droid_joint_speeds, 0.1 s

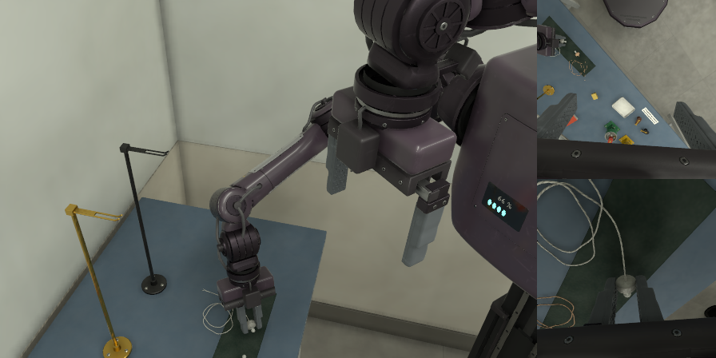R joints -4 52 -16 88 -67 -22 2, 361 -338 29, 4 26 -97, -99 14 0, 21. L joints 164 2 -120 95 -52 72 -172, 374 -41 593, 0 0 -100, 0 100 0, 110. Torso joints 876. Camera 651 220 927, -40 -67 -62, -86 51 1

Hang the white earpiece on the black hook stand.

[-0.78, 0.38, 0.72, 0.87, 0.15, 0.25, 0.54, 0.87, 0.03, -0.01, -0.01, -0.02, -0.01, 0.04, -0.02, 0.00, -0.013]
